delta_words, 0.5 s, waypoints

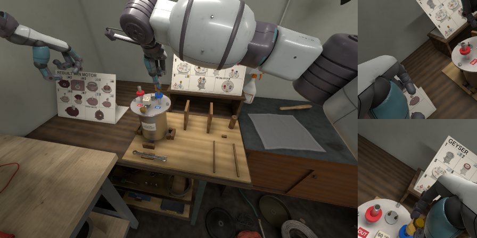R -89 243 527, -1 100 1, 21 0 98, 4, tips 12 42 153, 32 77 154, 9 55 87. L -411 201 486, -1 100 0, -38 0 -93, 24, tips 24 -27 133, 25 -89 135, 9 -55 93. Base. Head 11 40. Camera 572, 0 64 77, 100 0 0

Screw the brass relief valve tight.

R near 1 tipnear 1 open 5t513496500i491505500m500500499 L right 0 close 1t500500499i500500500m500500500 B500500500
